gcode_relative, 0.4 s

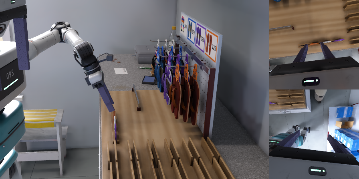R 312 -311 1345, 0 0 -100, 0 -100 0, 128. L 418 301 1009, 38 8 -92, 20 -98 0, 58. Base. Camera 643 -953 1572, -9 93 -36, 99 10 1

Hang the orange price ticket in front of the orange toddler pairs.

T2 G91 G1 X0.3 Y0.4 Z-8.0
